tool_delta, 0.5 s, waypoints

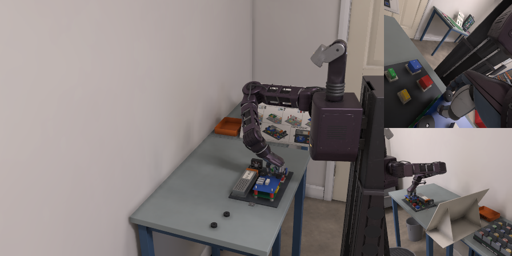R 303 928 1545, 0 100 0, 98 0 -17, 20, tips 13 19 104, 13 66 106, 6 37 62, -8 34 55, -18 33 49. Base. Camera 992, -2 41 91, 100 5 0

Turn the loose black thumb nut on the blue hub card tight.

R479517500501500500496t500500500i499492499m500500500r500500500l500500499 B500500500
